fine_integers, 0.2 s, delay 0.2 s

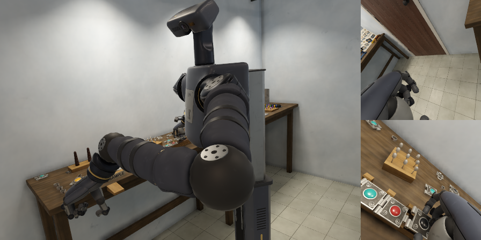R 54 -669 46, 0 1 -100, 54 -84 -1, 23, tips 16 21 106, 17 73 107, 7 45 63, -10 43 56, -22 42 51. L 471 230 152, 0 0 -100, -98 20 0, 29, tips 16 -17 107, 17 -77 108, 6 -44 74, -10 -40 66, -22 -39 59. Base. Camera 306 827 521, -17 -96 -22, -98 20 -9
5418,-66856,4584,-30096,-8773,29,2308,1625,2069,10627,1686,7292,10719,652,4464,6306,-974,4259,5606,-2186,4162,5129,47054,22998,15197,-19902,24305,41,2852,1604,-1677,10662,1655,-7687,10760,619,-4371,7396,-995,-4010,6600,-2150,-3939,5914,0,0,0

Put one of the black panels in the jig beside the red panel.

5409,-66736,4068,-30285,-8675,189,779,1647,2588,10518,1766,6703,10563,652,4466,6297,-981,4277,5575,-2119,4079,5210,47024,23016,15199,-19902,24304,38,2820,1570,-1678,10664,1654,-7624,10757,621,-4358,7331,-998,-4012,6575,-2086,-3951,5861,-1,-1,4
